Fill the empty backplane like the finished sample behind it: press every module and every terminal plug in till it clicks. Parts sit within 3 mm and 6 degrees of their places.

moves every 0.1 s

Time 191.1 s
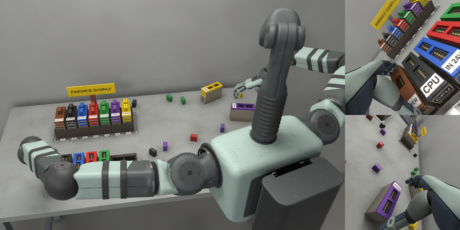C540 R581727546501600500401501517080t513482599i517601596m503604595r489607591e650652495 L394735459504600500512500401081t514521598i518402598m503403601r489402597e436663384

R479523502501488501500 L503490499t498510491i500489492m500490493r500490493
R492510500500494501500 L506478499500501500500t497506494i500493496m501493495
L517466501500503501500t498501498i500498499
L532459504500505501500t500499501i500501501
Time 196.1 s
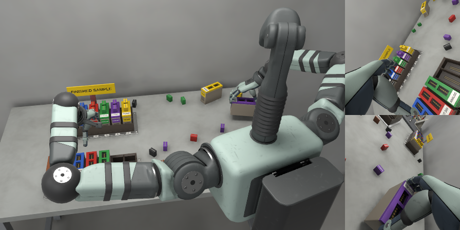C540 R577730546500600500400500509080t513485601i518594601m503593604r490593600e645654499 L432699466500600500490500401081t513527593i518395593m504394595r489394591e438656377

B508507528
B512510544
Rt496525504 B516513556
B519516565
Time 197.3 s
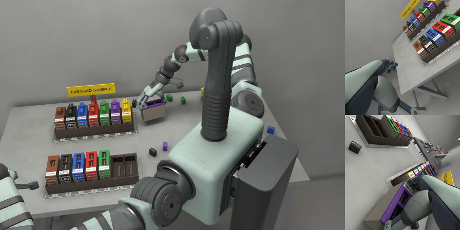C540 R478730540500600500409500459080t512485601i518594601m503593604r490593600e563654532 L390700399500600500539500408081t513527593i518395593m504394595r489394591e439657326

B505504515
hold
hold
hold
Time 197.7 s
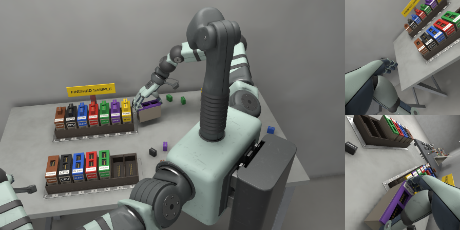C540 R476730539500600500409500458080t512485601i518594601m504593604r490593601e558654532 L390699397500600500540500409081t513527593i518395593m504394595r489394591e440657323

hold
hold
R499486497500499500500t497523504i499480505
R499472494500497500500
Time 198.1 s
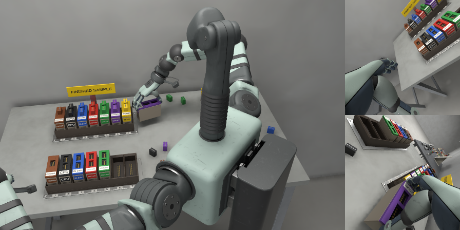C540 R475726539500600500410500457080t512485601i518594601m504593604r490593601e558653532 L390699398500600500540500409081t513527593i518395593m504394595r489394591e440656324

R495460481500491500500
R491459467500485500500
R485469454500478500500
R482483446500473500500
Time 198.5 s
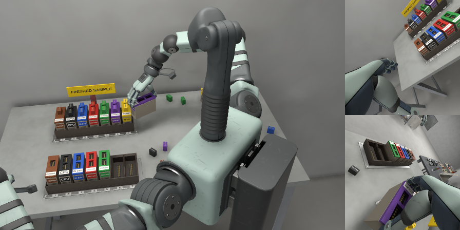C540 R471713524500600500423500436080t513484601i518594601m504593604r490593601e555645530 L390699397500600500540500409081t513527593i518395593m504394595r489394591e440656323

R481491441500470500500
R481494441500470500500e460490491
R481495441500471500500e456493489
R481495441499471500500
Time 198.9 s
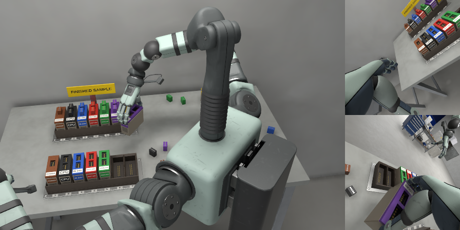C540 R462710500500600501457501410080t513484601i518594601m504593604r490593601e539640526 L390699397500600500540500409081t513527593i518395593m504394595r489394591e440656324

R482495440499470500500t497522504m500486502
R482496441500470500500
R482499442500471500500
R483503445500473500500
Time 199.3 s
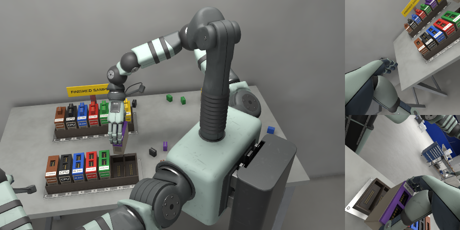C540 R454710475501600500499500400080t512484601i518593601m503593604r489593601e519636515 L390699397500600500540500409081t513527593i518395593m504394595r489394591e440656323

R488510458500480501500
R493515475499487501500
R498511490
hold
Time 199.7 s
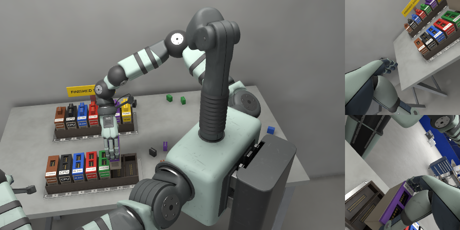C540 R451715466500600500515500401080t512484601i518593601m503593604r489593601e507638507 L390699397500600500540500409081t513527593i518395593m504394595r489394591e440656323

R502499501t497521504r501492502
hold
R502499500501500500500
R502502502501499499500
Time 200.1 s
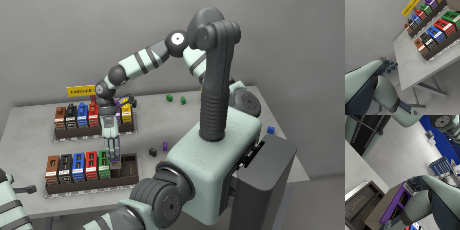C540 R451715466500600500515500401080t512484601i518593602m503592604r490592601e507638507 L390699397500600500540500409081t513527593i518395593m504394595r489394591e440656323

R503506503502499497500
R503515503
R502522502
R502522501
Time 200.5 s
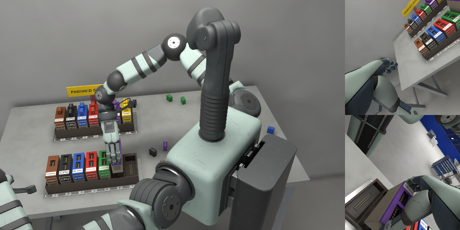C540 R452722467503600502516501401080t512484601i518593602m503592604r490592601e505640506 L390699397500600500540500409081t513527593i518395593m504394595r489394591e440656323

R501518500e493515501
R502515500
R502513500
R502512500
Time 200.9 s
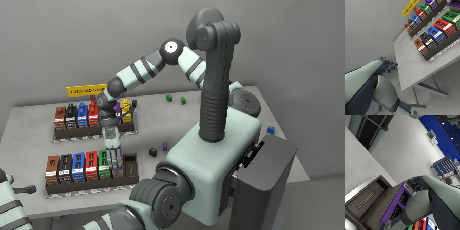C540 R452728467503600502516501401080t512484601i518593602m503592604r490592601e503645506 L390699397500600500540500409081t513527593i518395593m504394595r489394591e440656323

R502514501
R501514501
R501514501
R502516501
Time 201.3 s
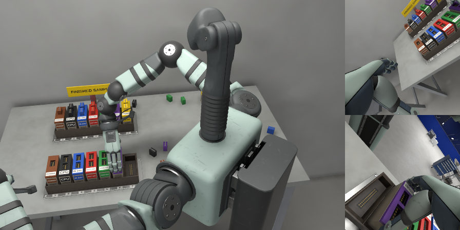C540 R452732466502600502516501401080t512484601i518593601m503592604r490593601e501647506 L390699397500600500540500409081t513527593i518395593m504394595r489394591e440656324

R502518502
R502514502
R502510501t501531505i499482505m500489502r500496501
hold
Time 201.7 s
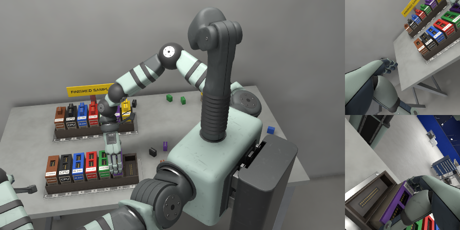C540 R452734467502600500516500401080t513484601i518594601m503593604r490593600e501649506 L390699397500600500540500409081t513527593i518395593m504394595r489394591e440656324

hold
R502505500t500515504i500491503m500494501r500498501
R502501500t499499500i500499500m500499500r500499500
R502501500t499499499i500499500m500500499r500499500
R502500500t499499499i500499500r500500499
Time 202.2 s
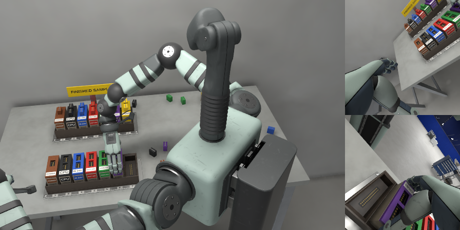C540 R452734467503600501516501401080t513482600i518596600m503594603r490594600e501649506 L390700397500600500540500409081t513527593i518395593m504394595r489394591e440656324

Ri499500500m500500499r500501499
R502499501500500500500t499499499m500501499r500502499
Rt499496497i500505497m500505497r500505497
R502496501t500492494i500509493m500511493r500508495
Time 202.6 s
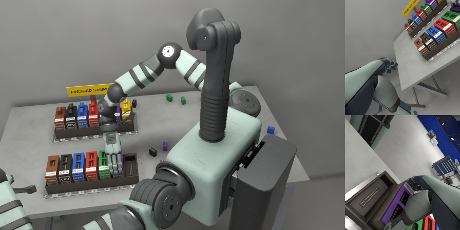C540 R452734467503600501516501401080t513480599i517597599m503596602r490596598e501648506 L390699397500600500540500409081t513527593i518395593m504394595r489394591e440656324

R504487503500501500500t498492494i500512491m500511492r500510493
R509478507500502500500t500495496i500507495m500507495
R519480520500506500500i500501499
R530487535500510501500
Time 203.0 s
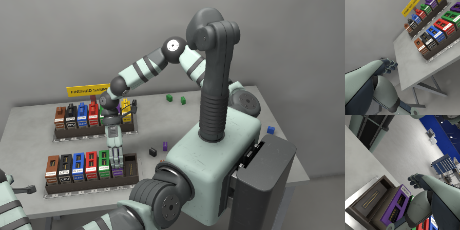C540 R455728471503600501512501401080t512473593i518607592m503606595r490606591e507643510 L390699397500600500540500409081t513527593i518395593m504394595r489394591e440656323

R538495545500512501500e545495533
R541500548500513500500
R541502548500514500500
R541502548500514500500
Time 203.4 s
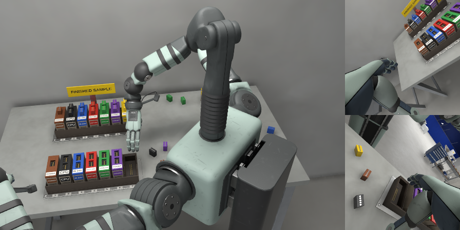C540 R471727490502600501493501400080t512473593i518606593m503606595r490606591e527642523 L390699398500600500540500409081t513527593i518395593m504394595r489394591e440656323

R541501548500513500500
R542501548500513500500e549504513
R541501548500513500500e548506510
R541502548501514500500
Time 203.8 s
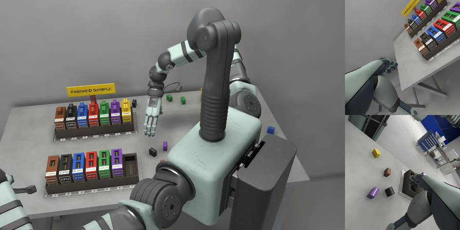C540 R487728510502600500474500403080t512473593i518606593m503606595r490606591e549643529 L390699397500600500540500409081t513527593i518395593m504394595r489394591e440657323

R541502548501514500500
R542501548500514500500
R542501548500513500500
R541501547501513500500
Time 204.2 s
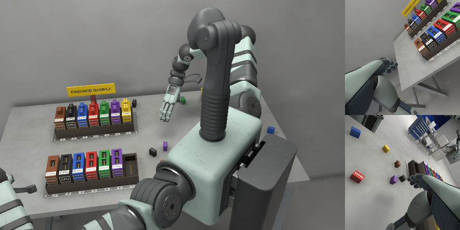C540 R504729530501600499455500411080t512473593i518606593m503606595r490606591e565645529 L390699397500600500540500409081t513527593i518395593m504394595r489394591e440656324

R541501547501513500500
R541501547501514500500e516508499
R541501547501514500500e510509500
R541501547501514500500
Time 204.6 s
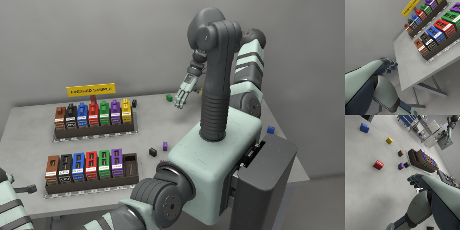C540 R521729550500600500438500421080t512473593i518606593m503606595r490606591e573648528 L390699397500600500540500409081t513527593i518395593m504394595r489394591e440656324

R541501547501513500500
R540501547501513500500e493503503
R540501547500513500500
R539501545500513500500
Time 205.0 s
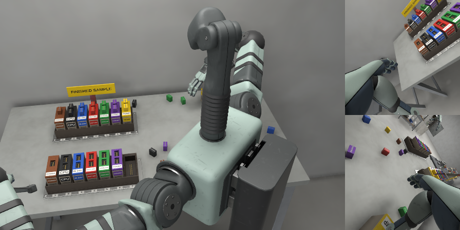C540 R537730571500600499424499435080t512473593i518606593m503606595r490606591e572651530 L390699397500600500540500409081t513527593i518395593m504394595r489394591e440656324

R533501537501511500500
R524500527501508500500
R513499514501504500500
hold
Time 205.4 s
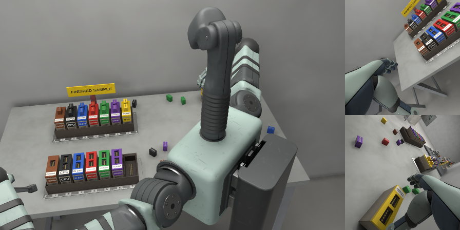C540 R548731583500600500417500445080t512473593i518606593m503606595r490606591e569658532 L390699398500600500540500409081t513527593i518395593m504394595r489394591e440656324

R500499499
hold
hold
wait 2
R500499498
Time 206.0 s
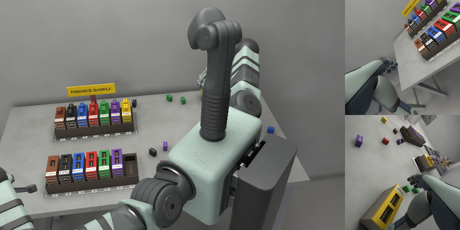C540 R548731583500600500417500445080t512473593i518606593m503606595r490606591e569659532 L390699398500600500540500409081t513527593i518395593m504394595r489394591e440656324

hold
hold
hold
R501509497500501500500t500503502i500498502m500496503r500498502
